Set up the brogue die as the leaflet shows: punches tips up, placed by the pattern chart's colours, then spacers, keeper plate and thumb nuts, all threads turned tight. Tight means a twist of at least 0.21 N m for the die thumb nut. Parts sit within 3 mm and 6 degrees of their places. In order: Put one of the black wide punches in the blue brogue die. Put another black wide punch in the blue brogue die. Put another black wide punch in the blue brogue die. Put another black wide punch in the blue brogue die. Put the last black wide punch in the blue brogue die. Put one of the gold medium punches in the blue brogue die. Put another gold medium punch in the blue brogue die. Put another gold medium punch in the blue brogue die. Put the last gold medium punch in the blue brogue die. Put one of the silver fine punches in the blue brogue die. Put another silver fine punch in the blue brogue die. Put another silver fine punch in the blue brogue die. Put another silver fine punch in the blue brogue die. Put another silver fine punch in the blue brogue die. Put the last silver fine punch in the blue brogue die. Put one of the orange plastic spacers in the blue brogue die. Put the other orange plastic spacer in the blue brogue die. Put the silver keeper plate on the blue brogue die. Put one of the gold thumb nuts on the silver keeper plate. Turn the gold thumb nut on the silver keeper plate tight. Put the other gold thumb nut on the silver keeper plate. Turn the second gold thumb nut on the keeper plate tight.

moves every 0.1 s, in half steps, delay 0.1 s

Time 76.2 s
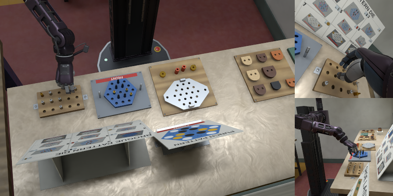C565 R446754376500600492502492400018t512524604i520554605m506555605r492533555l482533550e409688455

R388500495499514501500e492494528
R399512495499512501500
R421530496500510500500
R449546498501508501500
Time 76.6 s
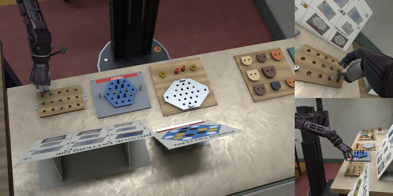C565 R424755375500600491493491401018t512524604i520554605m506555605r492534555l482533550e408686461

R476554499500506500500
R494550500
R503540500
R504526501
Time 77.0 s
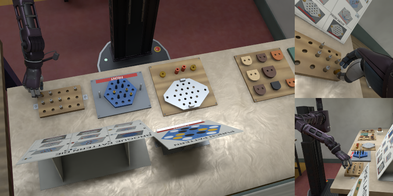C565 R416765374500600491489491401018t512524604i520554605m506555605r492534555l482533550e408688458

hold
hold
hold
Rt500505500i500495500m500495500
hold
